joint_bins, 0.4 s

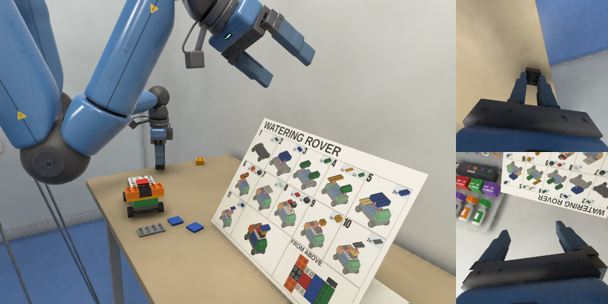R joints 4 12 141 0 -98 -32, 551 -249 410, 81 -6 -58, -25 86 -44, 94. L joints 24 -1 98 0 -97 -37, 403 359 41, 0 0 -100, 22 98 0, 25. Torso joints 741. Base. Camera 293 -762 449, 29 90 -32, 95 -30 3

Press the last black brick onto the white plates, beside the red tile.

128 129 128 128 127 128 255 128 128 129 128 127 128 1 128 128 128 128
